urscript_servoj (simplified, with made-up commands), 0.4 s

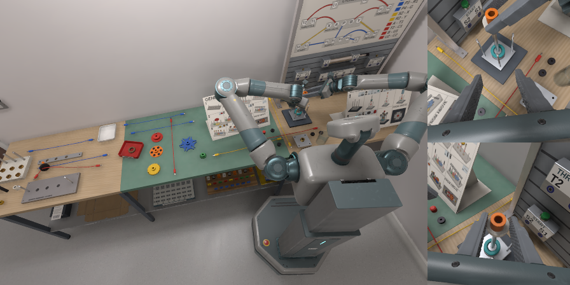R joints 120 43 -118 119 -99 28 32, 633 -57 222, 45 62 -64, 81 -58 0, 39. L joints 117 32 -98 131 -99 66 69, 525 23 228, 44 -32 -84, -59 -81 0, 61. Torso joints 605. Base. Camera -381 449 1192, 58 6 -82, -1 -100 -8
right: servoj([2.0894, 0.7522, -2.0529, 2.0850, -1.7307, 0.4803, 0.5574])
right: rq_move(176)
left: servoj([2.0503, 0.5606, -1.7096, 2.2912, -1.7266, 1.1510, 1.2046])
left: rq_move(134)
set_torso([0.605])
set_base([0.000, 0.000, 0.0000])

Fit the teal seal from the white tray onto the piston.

right: servoj([2.0443, 0.7521, -2.0489, 2.0931, -1.8159, 0.4764, 0.6101])
right: rq_move(196)
set_base([0.000, 0.000, -0.0004])
